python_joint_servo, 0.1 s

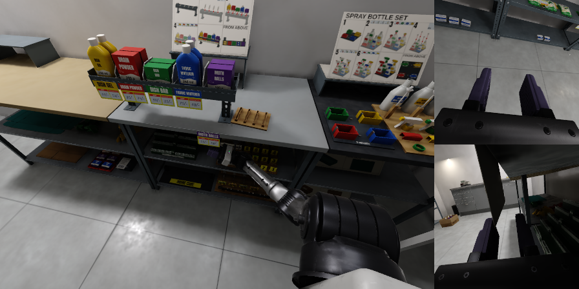R joints -7 30 32 67 -32 55 64, 431 -616 702, 95 16 28, 17 -99 0, 28. L joints 53 118 -106 118 8 -68 -34, 130 758 803, 6 88 -46, 99 1 13, 44. Torso joints 199. Base. Head -69 46. Camera 189 -75 1349, 25 -65 -72, -93 -36 0
right.servo_j([-0.116, 0.525, 0.551, 1.174, -0.553, 0.955, 1.114])
right.gripper.move(0.028)
left.servo_j([0.917, 2.051, -1.841, 2.056, 0.146, -1.185, -0.598])
left.gripper.move(0.044)
torso.move(0.199)
base.move(0.000, 0.000, 0.000)
head.move(-1.202, 0.800)

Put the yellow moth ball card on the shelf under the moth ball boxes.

right.servo_j([-0.125, 0.526, 0.552, 1.193, -0.555, 0.938, 1.121])
head.move(-1.200, 0.800)
